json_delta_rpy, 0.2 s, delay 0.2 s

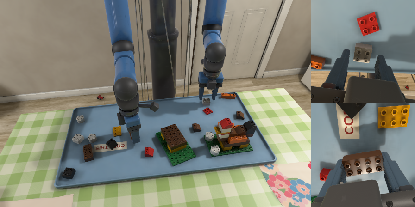R 477 -192 46, 0 0 -100, -98 -21 0, 62. L 315 144 50, 0 0 -100, -14 -99 0, 46. Base. Camera 975 -134 674, -72 5 -69, 10 99 -4

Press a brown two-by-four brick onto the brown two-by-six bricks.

{"right": {"position": {"x": 19.3, "y": 48.0, "z": 12.3}, "rotation": {"roll": 0.1, "pitch": 0.3, "yaw": 1.8}, "grip": 0.56}}
